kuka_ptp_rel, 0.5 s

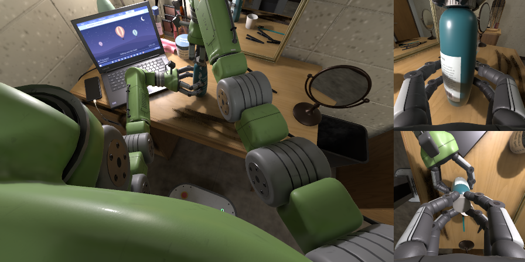R joints -38 68 8 41 106 164 142, 563 185 193, -1 -1 -100, 100 3 -1, 6, tips 20 -6 145, 18 16 145, -18 18 145, -18 -8 146. L joints 29 -11 59 45 117 -114 41, 562 185 82, 44 -88 -18, -89 -45 2, 50, tips 19 31 146, 18 -35 147, -18 -37 147, -18 33 145. Torso joints 577. Camera 91 24 642, 40 15 -91, 35 -94 0

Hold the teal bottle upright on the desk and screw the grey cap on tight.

R: GRIP(0.0)
L: GRIP(34.9)
